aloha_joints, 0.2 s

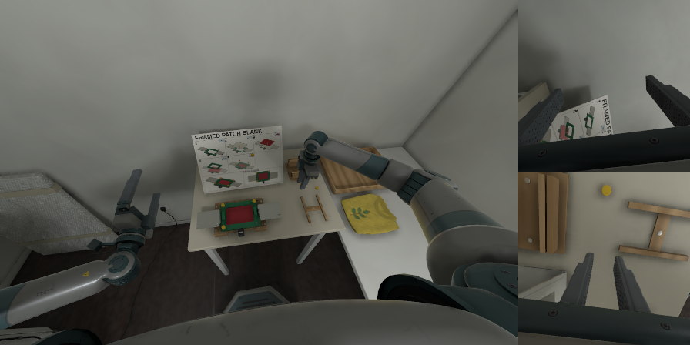R joints 49 42 -64 94 62 -87 -45, 595 -282 160, 0 3 -100, -100 -1 0, 32. L joints 21 66 -75 134 -59 -73 16, 532 326 351, 100 1 0, 0 0 100, 128. Torso joints 938. Base. Head -8 51. Camera 131 -10 858, 62 -9 -78, -14 -99 0
[0.366, 1.152, -1.301, 2.334, -1.022, -1.269, 0.280, 1.00, 0.862, 0.742, -1.116, 1.639, 1.088, -1.521, -0.793, 0.25, 0.938, 0.000, 0.000, 0.000, -0.137, 0.885]

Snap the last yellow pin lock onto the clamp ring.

[0.365, 1.151, -1.301, 2.333, -1.023, -1.269, 0.281, 1.00, 0.858, 0.822, -1.105, 1.561, 1.122, -1.469, -0.931, 0.25, 0.938, 0.000, 0.000, 0.000, -0.137, 0.885]
